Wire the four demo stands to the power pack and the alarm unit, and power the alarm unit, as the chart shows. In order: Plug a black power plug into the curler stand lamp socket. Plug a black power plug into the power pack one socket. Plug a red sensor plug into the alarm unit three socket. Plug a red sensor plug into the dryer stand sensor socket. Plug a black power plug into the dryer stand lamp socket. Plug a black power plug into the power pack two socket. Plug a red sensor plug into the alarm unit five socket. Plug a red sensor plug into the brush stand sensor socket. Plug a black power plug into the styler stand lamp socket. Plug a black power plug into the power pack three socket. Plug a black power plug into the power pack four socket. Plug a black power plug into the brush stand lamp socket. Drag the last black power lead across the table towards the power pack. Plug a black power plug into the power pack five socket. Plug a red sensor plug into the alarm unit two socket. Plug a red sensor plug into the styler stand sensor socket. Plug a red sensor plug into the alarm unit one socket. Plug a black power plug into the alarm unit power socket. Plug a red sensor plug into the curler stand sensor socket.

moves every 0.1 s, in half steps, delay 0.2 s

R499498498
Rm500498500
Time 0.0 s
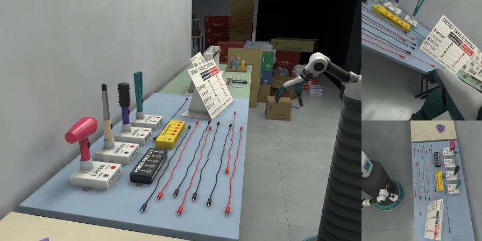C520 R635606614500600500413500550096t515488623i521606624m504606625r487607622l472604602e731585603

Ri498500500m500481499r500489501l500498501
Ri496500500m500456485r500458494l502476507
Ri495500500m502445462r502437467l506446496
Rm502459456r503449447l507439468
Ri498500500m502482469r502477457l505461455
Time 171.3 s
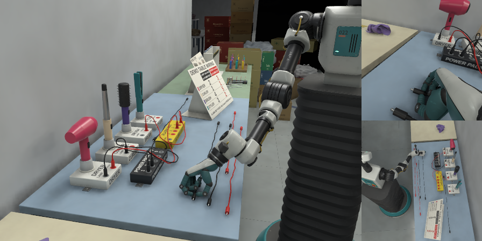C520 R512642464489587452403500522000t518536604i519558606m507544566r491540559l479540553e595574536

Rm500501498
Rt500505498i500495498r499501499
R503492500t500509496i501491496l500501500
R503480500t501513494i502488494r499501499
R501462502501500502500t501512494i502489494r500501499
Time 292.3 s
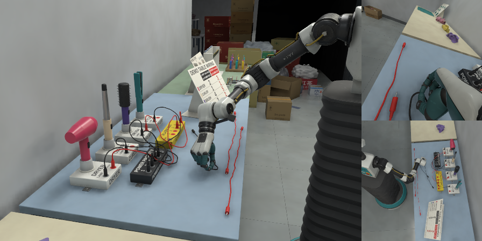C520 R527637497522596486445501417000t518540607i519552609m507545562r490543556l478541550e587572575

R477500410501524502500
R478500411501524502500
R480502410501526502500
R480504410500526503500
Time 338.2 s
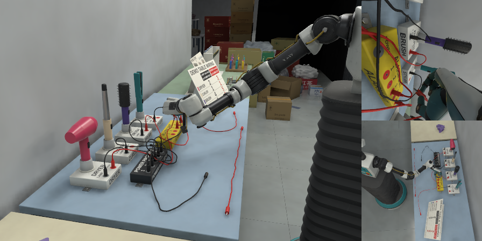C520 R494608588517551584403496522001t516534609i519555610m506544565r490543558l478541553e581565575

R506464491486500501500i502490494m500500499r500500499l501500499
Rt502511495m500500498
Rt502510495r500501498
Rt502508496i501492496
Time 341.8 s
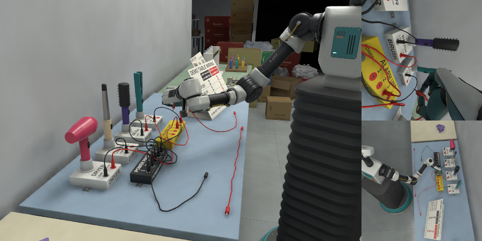C520 R494601586516560579403497523001t515534608i518555610m507544566r490542559l478541553e578580582

R502468486491500502500
R508442471481500505500
R526446458472500506500t502509496i502492495
R547474452468500507500
R555498453463500508500
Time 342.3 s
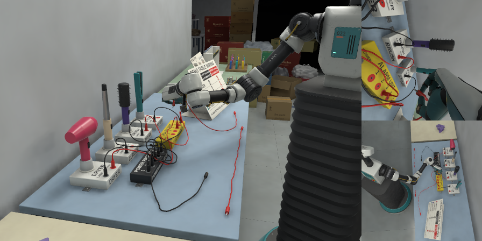C520 R494594582515567573403497523001t515534608i518555610m507544566r490542559l478541553e577579583

R555510461462500509500t502510496i501491495r499501499
R553520467460500507500t502510495m500500499l500500499
R551526471462500506500t502511495i501490494m500500498r500501498
R548530474462500506500t503512494i502489493
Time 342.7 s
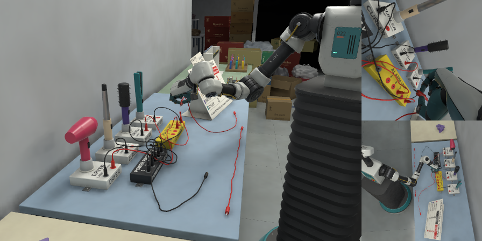C520 R505595572510584553403497523001t514534608i519555610m507544566r490542558l478541553e582582591

R545530476463500508500m500501498
R544532479462500509500l500501499
R543536480462500509500t503511495i501490494r499501499
R541540481462498506500i501489493
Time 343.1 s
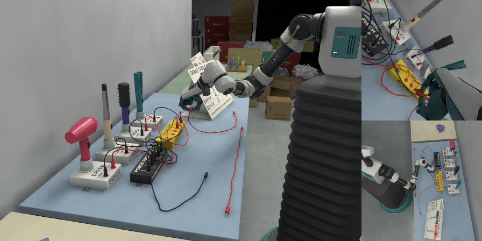C520 R514603566505596529403498523001t514534608i520555610m507545563r490543557l478541552e589581605

R540542483462498506500t503512494
R538546484462500506500
R536550485460500507500
R534552485462500509500
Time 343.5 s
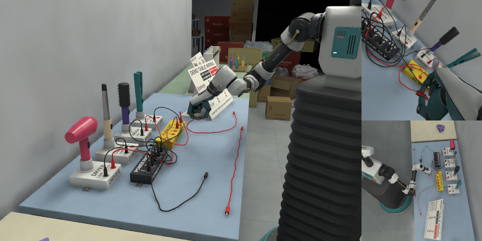C520 R521611562500600506403498523001t514534608i519555610m507545563r489543556l478542551e594576618

R535556486462500509500
R532562489463500508500
R528566491463498508500
R524568495466498508500
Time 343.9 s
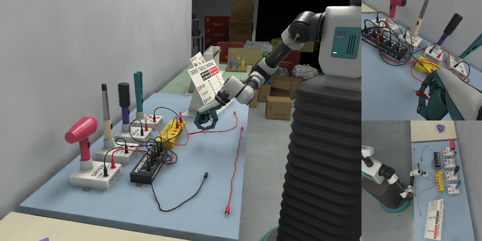C520 R528622559494597478403499524000t514535608i520555610m507545563r489543556l478542551e604572629

R519564495472500506500
R513554498482500503500
R508538497
R502520496498500501500t504510496
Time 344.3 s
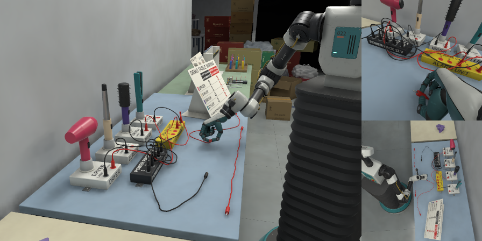C520 R534637557489588454403500523000t514535607i520555610m507545563r489543556l478542551e618576629

Rt504508497i501492495
Rt504507497m500499501r500499501l501499501
Rt504508497i501491495
Rt503509496
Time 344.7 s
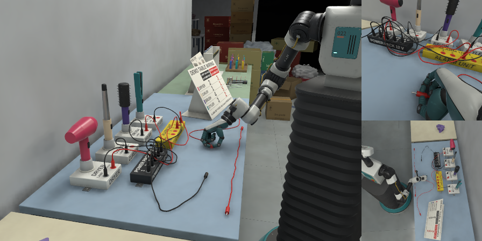C520 R534641556489587453403500523000t514535608i520555610m507545563r489543556l478542551e620578627

R499500498t503510496i500490494r500500499
Rt503511495m500501499r500501499l500500499
Ri501489494
Rt501505498i501495497
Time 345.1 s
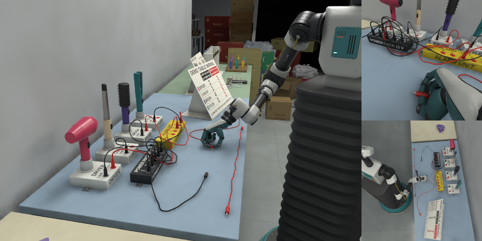C520 R534641556489587453403500523000t515534608i520555610m507544564r490542557l478541552e620578627

Rt500499500i501500500m500499501r500499501l500500501
Rt500497500i501502500
Rt500495501i501504500
Rt501491500i501512498m500499504r500500502l501500501
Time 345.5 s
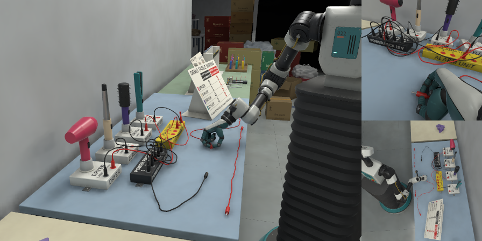C520 R534641556489587453403500523002t515533608i519555610m507545563r490543557l478541551e620578627

Rt502494500i499510498m500500506l501497503
Rt502498498i498505498m500499507r500498506l501498504
Rt502503499m500500506l500499502
R500494497t501504499r500500504l500500502
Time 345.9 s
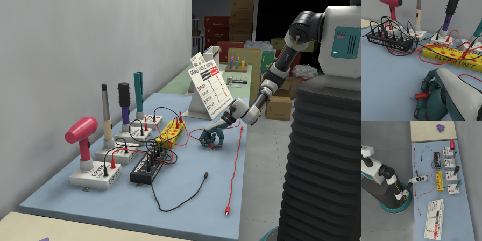C520 R534641556489587453403500523014t516526608i520565608m507544567r490542559l478540553e620578627

R500488497i500499500m500500502r500500502
R500484497m500500501r500500502l501500502
R500482497l501500502
R500484497r500500502
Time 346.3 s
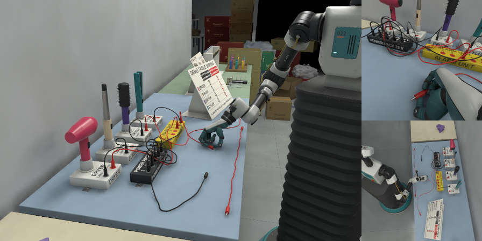C520 R534640556489587453403500523010t517529607i518565608m507543573r490541564l478539556e619577628

Rl500500502
hold
hold
hold
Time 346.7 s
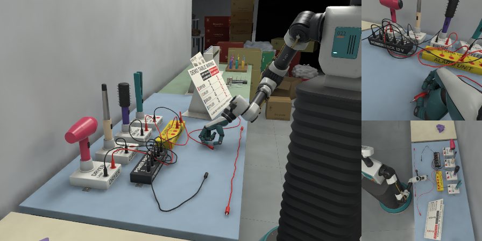C520 R534638556489587453403500523009t517530607i518565608m507543574r490540566l478539559e618576629

hold
R498500497
hold
R498500497
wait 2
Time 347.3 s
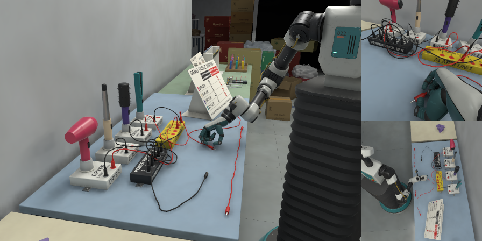C520 R534638556489587453403500523010t517530606i518565608m507543574r490540566l478539559e618576629

R502484499500498500500t500497500i499502500
R502472499500494500500i499503500
R499464498500484500500t500497500
R496464498501476502500i500501500
R497466500500472500500
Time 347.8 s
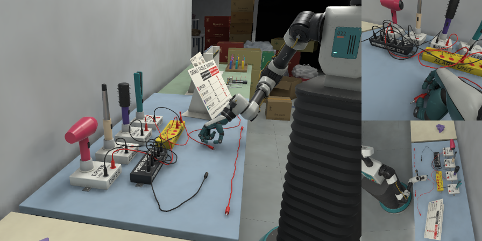C520 R534635556490587452402500521012t517528606i517566608m507543574r490540566l478539559e616573631

R499470498500472500500
R502480496500480500500
hold
hold
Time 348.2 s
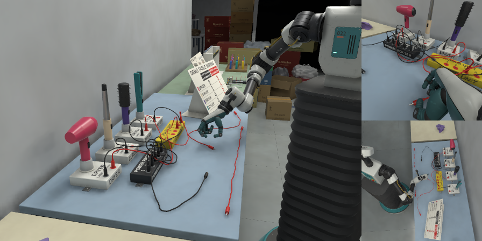C520 R534628557499588452400500501014t517526606i517567608m507543574r490540566l478539559e602556641

hold
hold
R499500496
R502500489 B500498498
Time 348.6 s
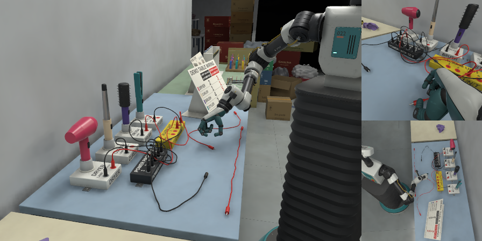C520 R534628557500587451400500499014t517526606i517567608m507543574r490540566l478539559e601556641

R504498482500498500500 B499496495
R506498475 B498493492
R509498468500496500500 B498491490
R511498462500496500500 B498490489
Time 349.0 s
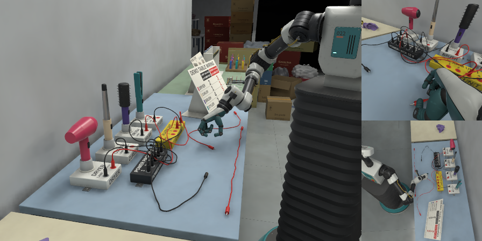C520 R534628556500587451400500500014t517526606i517567608m507543574r490540566l478539559e605561641

R512498456500494500500 B498489487
R516496448502494499500 B498487485
R516496445502494499500 B497486484
R515498444500494500500 B497485483
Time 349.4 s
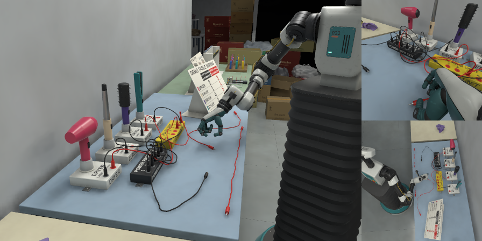C520 R534628557500587451400500500014t517526606i517567608m507543574r490540566l478539559e612572639

R516498442500492500500 B497484483
R517498440500492500500 B497484482
R515498441500494500500 B497484482
R516498442500494500500 B497485483
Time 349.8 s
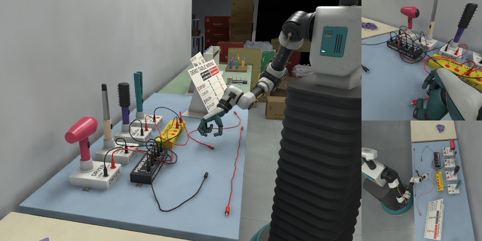C520 R534628557500587451400500500014t517526606i517567608m507543574r490540566l478539559e620584633

R516498445500494500500 B497486484
R514498452500494500500 B497487485
R512498456500494500500 B497488486
R511498462 B498489488
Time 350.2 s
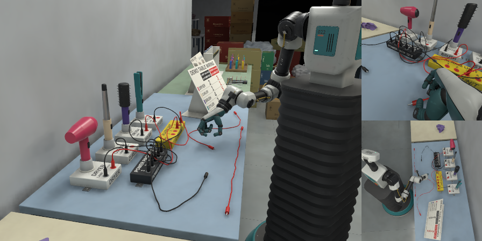C520 R534628557499587451400500501014t517526606i517567608m507543574r490540566l478539559e626592625

R510498467500496500500 B499491490
R507498472 B499493492
R504498482 B499496495
R503496490
